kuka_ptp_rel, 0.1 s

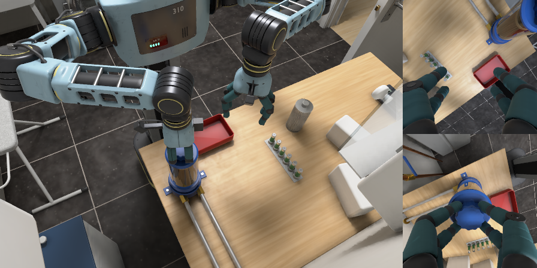R joints 120 34 -105 93 -66 91 79, 481 -132 225, 0 0 -100, -92 39 1, 24, tips 19 -20 130, 19 21 131, -19 22 131, -19 -20 131. L joints 107 29 -84 95 -77 95 -63, 472 56 250, 11 -10 -99, -66 -75 0, 74, tips 19 45 131, 19 -45 131, -19 -45 131, -19 45 131. Torso joints 727. Base. Camera 786 -240 830, -45 25 -86, 47 88 1

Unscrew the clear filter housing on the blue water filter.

R: PTP_REL {A1 -1.17, A2 0.07, A3 1.46, A4 -0.19, A5 -0.82, A6 0.94, A7 -12.62}
R: GRIP(9.0)
R: SET_thumb({thumb_x -0.1, thumb_y 2.0, thumb_z -2.0})
R: SET_index({index_x 0.0, index_y -2.2, index_z -2.1})
R: SET_middle({middle_x 0.0, middle_y -2.2, middle_z -2.0})
R: SET_ring({ring_x 0.0, ring_y 3.0, ring_z -3.0})
L: GRIP(74.0)
